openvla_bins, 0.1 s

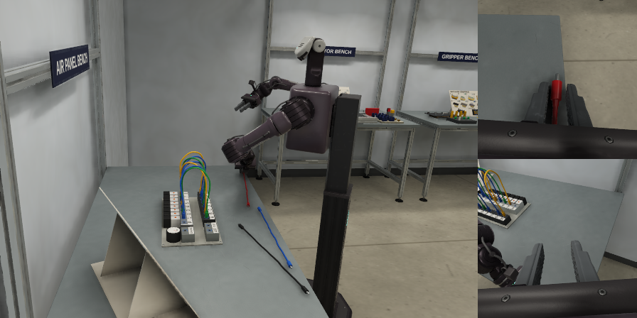R 2 -275 2217, -70 58 -41, -64 -26 72, 33. L 26 67 2233, -8 43 90, 100 3 8, 21. Base. Camera 742, 5 -95 -30

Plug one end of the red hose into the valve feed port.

128 128 128 128 128 128 77 128 128 128 128 128 128 0 128 128 128
